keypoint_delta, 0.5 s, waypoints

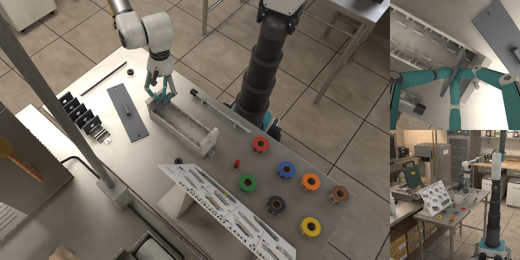R -102 873 604, -3 100 -8, -75 3 67, 2, tips 0 -10 199, 4 3 199, -6 3 198. Base. Camera 998, 1 88 48, 100 -1 0

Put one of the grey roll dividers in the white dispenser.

R498509500502500505509500499t500509497i495492497m506494497 B500500500
